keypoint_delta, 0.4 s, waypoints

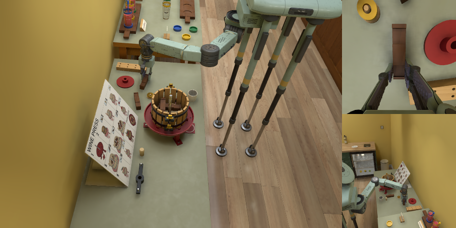R -76 1146 1323, -1 100 -2, -97 0 25, 25. Base. Camera 1180, 5 74 67, 100 -6 0

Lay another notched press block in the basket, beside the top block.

R542368418482499507528500492 B500500500
